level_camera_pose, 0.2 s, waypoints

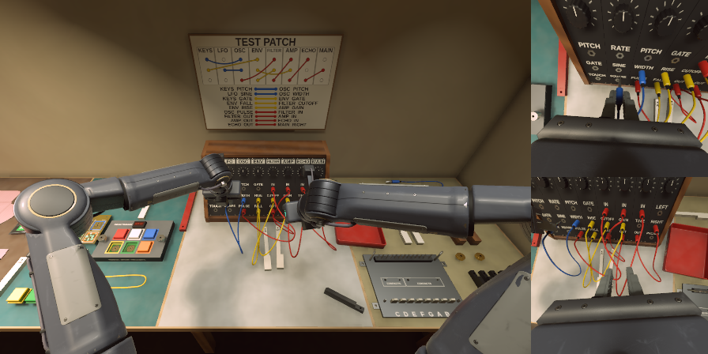R 93 531 426, -9 85 52, 98 0 17, 24. L -130 604 546, 0 93 37, 100 0 -1, 12. Base. Head 0 42. Camera 746, 0 67 74, 100 0 0
R523633356491585552598500517024 L468651387500593537600500499012 B500500500 E500500

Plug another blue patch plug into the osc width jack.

R523633357491585552598500518024 L468654388500593537600500499000 E499500
